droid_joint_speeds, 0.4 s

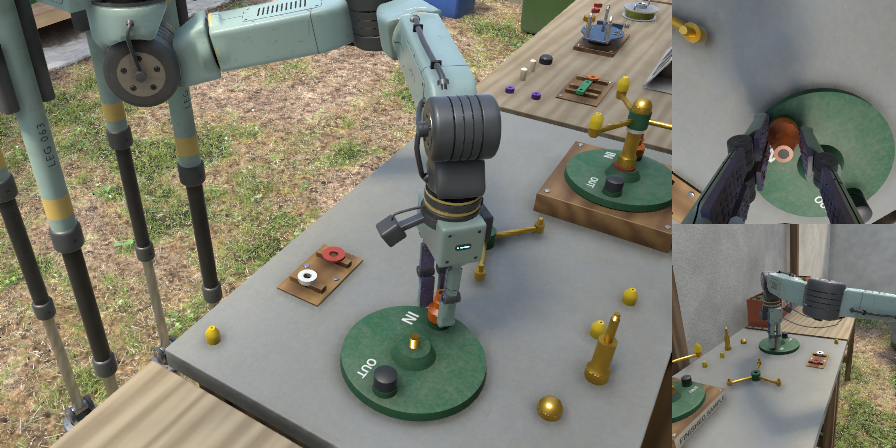R joints -49 101 92 94 -101 -88 -98, 766 15 51, 0 0 -100, 80 -60 0, 28. Torso joints 619. Base. Camera 1061 -535 612, -53 62 -58, 76 65 0

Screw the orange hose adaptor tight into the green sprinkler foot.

[0.01, -0.08, -0.07, -0.01, 0.07, -0.08, 2.03, 1.00, -0.001, 0.000, 0.000, 0.000]
